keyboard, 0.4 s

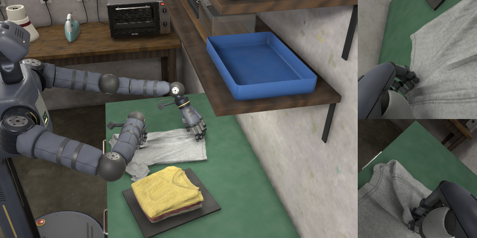R -213 1022 1314, 0 100 0, -14 0 99, 0, tips 15 37 125, 21 50 125, 3 51 126, -13 47 122, -28 49 110. L 45 1039 1404, 15 98 11, -53 -1 85, 68, tips 15 -5 124, 20 -90 125, 4 -86 125, -12 -82 121, -27 -84 109. Base. Camera 1856, -1 56 83, 100 2 0

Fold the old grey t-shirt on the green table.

R> f2 s3 L> x2
